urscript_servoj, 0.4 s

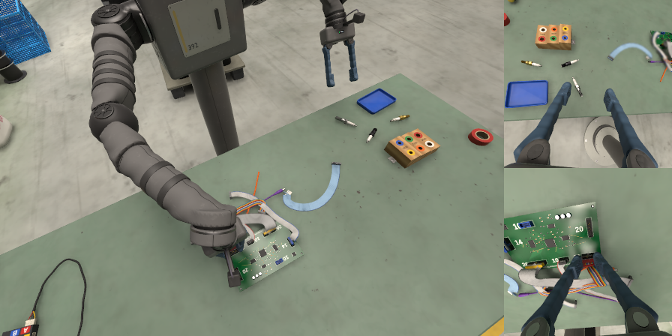R joints 83 22 -91 43 124 -105 -123, 686 -256 31, -8 2 -100, -6 -100 -2, 24. L joints 126 94 -125 144 -135 72 25, 435 328 169, 60 -17 -78, -22 -97 4, 70. Camera 898 -252 692, -52 22 -83, 51 85 -9
servoj([1.4482, 0.3907, -1.5873, 0.7584, 2.1676, -1.8323, -2.1434]) # right
rq_move(207) # right
servoj([2.1993, 1.6355, -2.1894, 2.5107, -2.3535, 1.2562, 0.4319]) # left
rq_move(111) # left

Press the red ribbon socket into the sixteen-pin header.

servoj([1.4487, 0.3441, -1.5755, 0.6595, 2.1650, -1.8434, -2.1895]) # right
rq_move(218) # right
